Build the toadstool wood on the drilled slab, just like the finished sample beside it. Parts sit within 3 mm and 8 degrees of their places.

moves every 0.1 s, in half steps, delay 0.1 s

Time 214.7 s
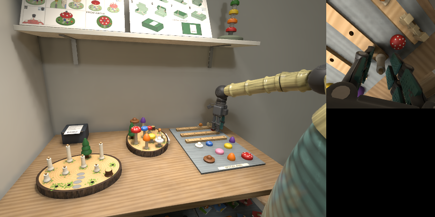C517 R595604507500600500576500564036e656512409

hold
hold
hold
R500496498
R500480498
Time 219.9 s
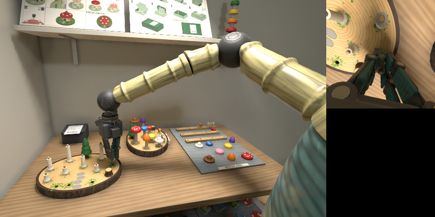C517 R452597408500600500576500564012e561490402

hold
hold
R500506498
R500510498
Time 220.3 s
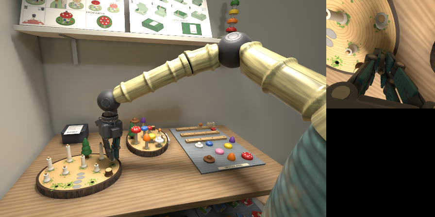C517 R452598408500600500576500564012e561491402

R500514498
R500516498
R500520500
R500522500
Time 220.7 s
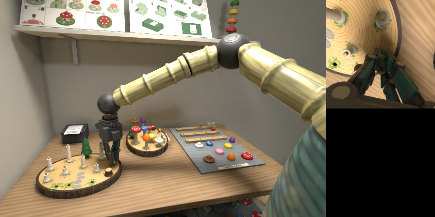C517 R452601408500600500576500564012e560492402

R500514500
hold
hold
R500506500500500500524
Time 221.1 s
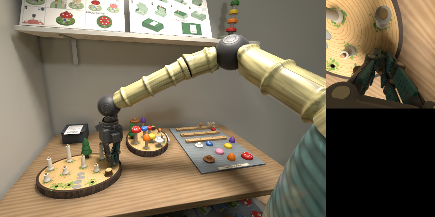C517 R452602408500600500576500564012e559492402

hold
hold
hold
hold
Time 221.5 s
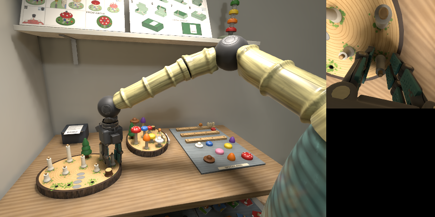C517 R452603408500600500576500564036e559493402

R500498500
R500488500
R500468500e510490500
R500444500e516480498
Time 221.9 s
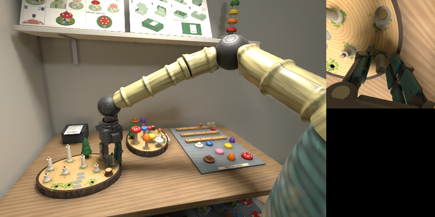C517 R451600408500600500576500564036e560492402

R502426500e518468492
R506412504500498500500e524458489
R516404514500492500500e534460493
R533414533500488500500e550468501
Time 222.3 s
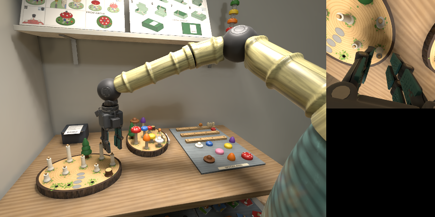C517 R453581409500600501575500566036e566483401

R555440553498486500500e564482512
R570468568498484500500e572496520
R576490574500484500500e571508524
R578504574500482498500e571518526
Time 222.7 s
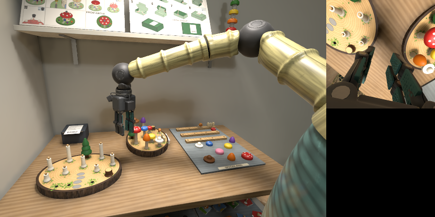C517 R467573423499600500567501575036e581482404

R578512574500480498500e567522524
R576514574500480500500e565522522
R576516572500480500500e564524520
R576516572502478500500e562524518
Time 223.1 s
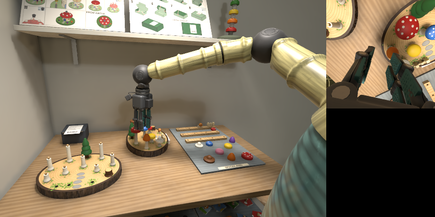C517 R484576439500600499554501584036e596487409

R576516574502476500500e560526516
R576514574500476500500e558526513
R576514572500476498500e556526511
R576514572502476498500e552526509
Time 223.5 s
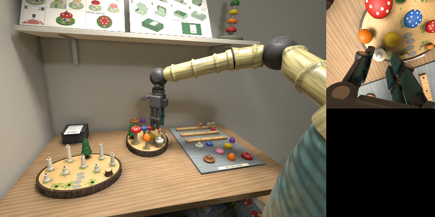C517 R501579455500600499538501593036e610493413

R576516574502476500500e548528509
R576514572500476500500e548528507
R576514572500476500500e546526505
R576516572502476500500e538528507
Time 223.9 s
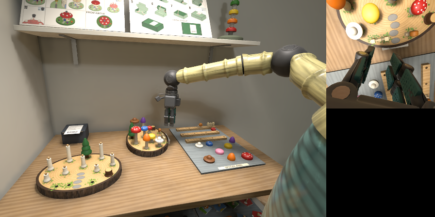C517 R518582472499600499520501598036e621499414

R576514574502478498500e536528505
R576514574502478498500e532528505
R576516572500478500500e528524503
R576514572500478500500e524526503
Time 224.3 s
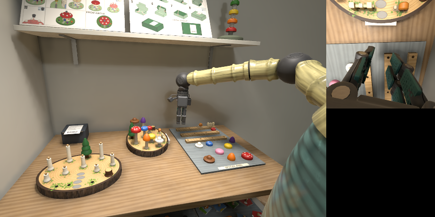C517 R535586488500600499503501600036e628505415

R576514572502478500500e520526505
R574514572502480500500e516526504
R574514572502482500500e512530506
R576516572502484498500e506530506
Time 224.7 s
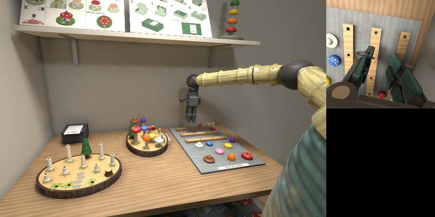C517 R550589502499600499489500599036e631510416

R576516574502484498500e498530508
R570518568502486500500e496532508
R562520562502490500500e490532508
R547522545502492498500
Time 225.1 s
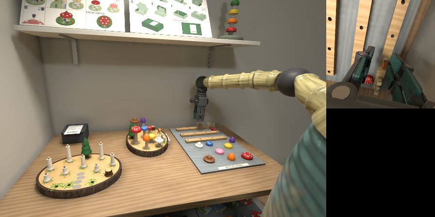C517 R568593520499600500477500597036e630519418

R523526525
R506522506
hold
R498500498500500500500
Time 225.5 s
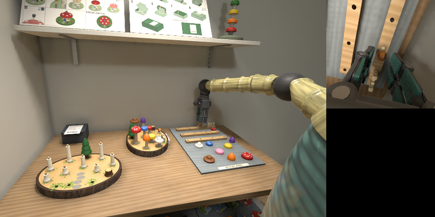C517 R572598523500600500475500597036e629522419

hold
hold
hold
hold
R498496498
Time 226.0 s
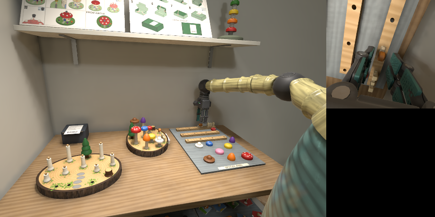C517 R572598523500600500475500597036e629522419

hold
hold
hold
R498510500
R498522500
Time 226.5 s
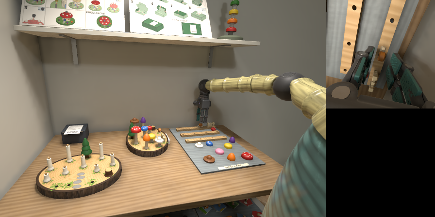C517 R571598523500600500475500597036e629522419

R498530500
R498530500
R498522500
R500514500
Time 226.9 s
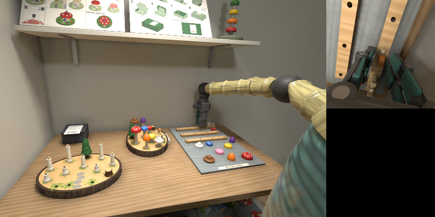C517 R571604523500600500475500597036e628525419

hold
hold
hold
R498500498500500500474
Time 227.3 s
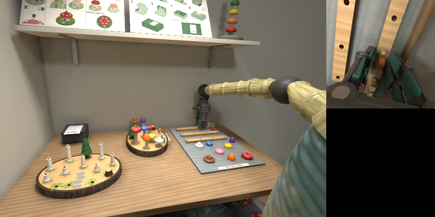C517 R571606523500600500475500597036e628525419

hold
hold
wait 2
R500498500500500500495
R500488500
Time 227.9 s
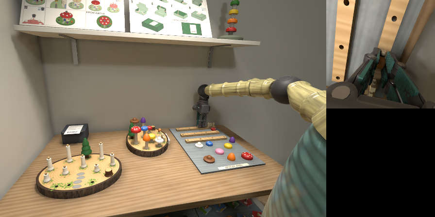C517 R571606523500600500475500597015e628525419

R498472498e506494498
R496448496
R496428494
R486412486
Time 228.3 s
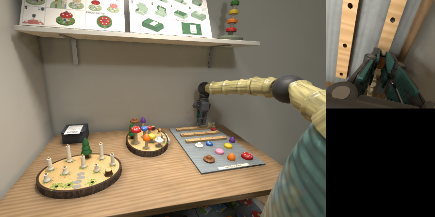C517 R571598523500600500475500597015e629521419

R473410471
R459418455e514452486
R446434441500500500500e518460486
R436458430e514466488
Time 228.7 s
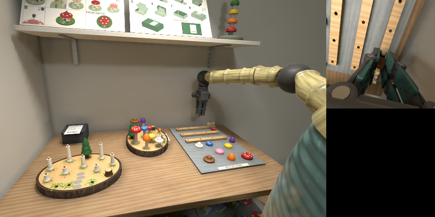C517 R564580515500600500475500597015e632510416

R430476426e508470490
R428490422e504476492
R428498422e498480494
R426502420e494484496
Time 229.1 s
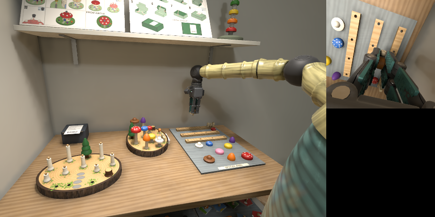C517 R549575499500600501475499597015e633504414

R426502422e488484498
R426502420e484484498
R426502420498502500500e478486499
R428500422e476486499
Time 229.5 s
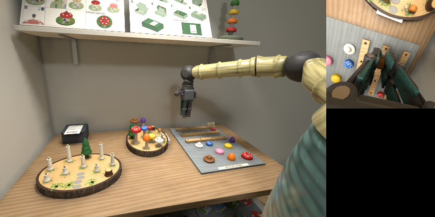C517 R533576482500600501475500597015e630500413

R428500422e472484499
R426502422e468484499
R428502422e464484499
R428500422e462484499
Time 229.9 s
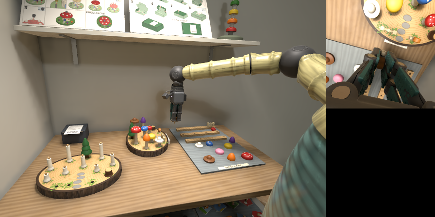C517 R518576465500600500476500597015e623496413

R428500420e458486499
R428500420e454488499
R428502422e450486497
R428500422e446486497
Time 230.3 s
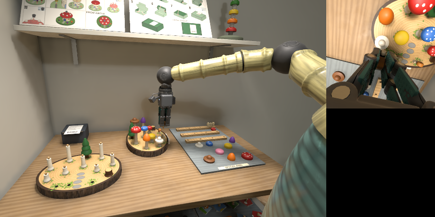C517 R502577447500600500476500597015e612493413

R428500422500502500500e444486495
R428500422e442486493
R428500422e440488492
R428500422e438488490
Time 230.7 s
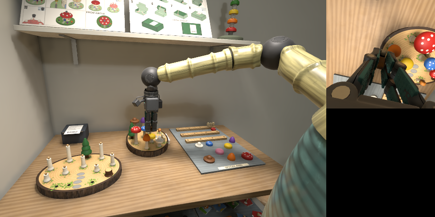C517 R486577430501600500477500597015e599490411

R428502422e434490488
R428502422e434492486
R428500420e432492484
R428500420e430492482
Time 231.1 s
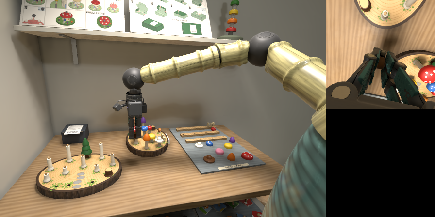C517 R470577413501600500477500597015e584488408

R428502422e428494480
R428506422e427498478
R430514424e429504478
R434528428500502502500e429510478
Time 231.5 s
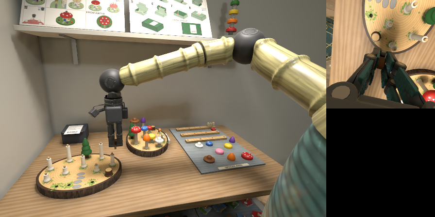C517 R454578396501600500477500597015e567487403

R440546432e428520480
R451562447
R467572465
R484566482
